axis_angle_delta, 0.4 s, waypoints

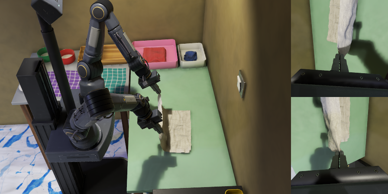R 426 -136 170, 47 0 -88, 88 1 47, 2. L 423 151 169, 47 0 -88, -88 -1 -47, 2. Base. Camera 435 -1176 1368, -5 73 -68, 100 1 -6

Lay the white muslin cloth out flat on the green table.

right position: -8.7 -0.1 -11.0; rotation: 0.02 1.00 0.01 8.9; gripper: 0.5
left position: -8.5 0.0 -11.0; rotation: 0.00 1.00 -0.01 8.8; gripper: 0.3
base: 0.0 0.0 0.0
